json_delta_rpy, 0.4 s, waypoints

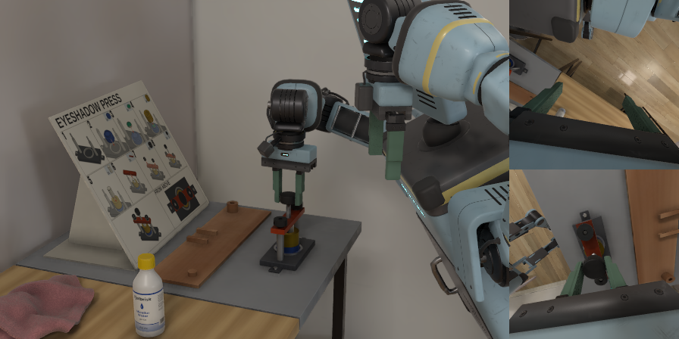R 384 -228 138, 0 0 -100, 89 -46 0, 37. L 284 231 370, 0 0 -100, 0 100 0, 110. Base. Camera 519 1249 693, -4 -95 -31, -100 4 -1

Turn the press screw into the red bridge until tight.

{"right": {"position": {"x": 0.0, "y": -0.1, "z": -0.1}, "rotation": {"roll": 0.0, "pitch": 0.0, "yaw": -0.5}, "grip": 0.28}, "base": {"forward": -0.2, "left": -0.1, "turn_left": 0.0}}
